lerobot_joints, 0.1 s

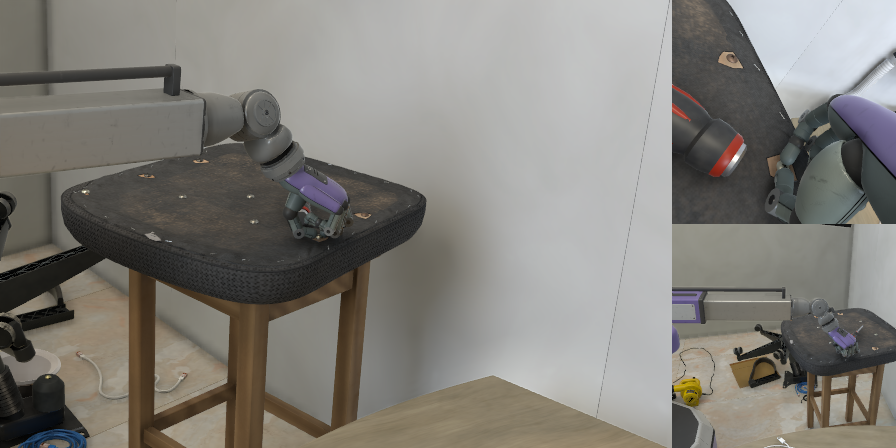R joints -57 87 292 -20 -55 43, 554 725 194, -4 8 -100, 92 39 0, 0, tips 17 38 103, 21 57 103, 6 32 76, -8 29 69, -16 30 60. Torso joints 431. Camera 964 -712 783, -24 90 -35, 96 28 7
{"j1.pos": -57.5, "j2.pos": 87.3, "j3.pos": 291.7, "j4.pos": -20.0, "j5.pos": -55.1, "j6.pos": 43.4, "grip.pos": 0, "thumb_x.pos": 17.1, "thumb_y.pos": 38.1, "thumb_z.pos": 103.0, "index_x.pos": 20.8, "index_y.pos": 56.6, "index_z.pos": 102.8, "middle_x.pos": 6.5, "middle_y.pos": 32.0, "middle_z.pos": 76.2, "ring_x.pos": -7.7, "ring_y.pos": 28.7, "ring_z.pos": 68.7, "little_x.pos": -16.1, "little_y.pos": 29.7, "little_z.pos": 59.6, "t1.pos": 431.0}

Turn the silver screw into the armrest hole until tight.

{"j1.pos": -60.3, "j2.pos": 86.9, "j3.pos": 304.2, "j4.pos": -32.0, "j5.pos": -64.0, "j6.pos": 74.5, "grip.pos": 0, "thumb_x.pos": 18.3, "thumb_y.pos": 40.0, "thumb_z.pos": 102.0, "index_x.pos": 19.7, "index_y.pos": 52.5, "index_z.pos": 101.7, "middle_x.pos": 6.4, "middle_y.pos": 31.7, "middle_z.pos": 74.7, "ring_x.pos": -7.8, "ring_y.pos": 28.3, "ring_z.pos": 66.8, "little_x.pos": -15.5, "little_y.pos": 29.8, "little_z.pos": 60.3, "t1.pos": 430.8}
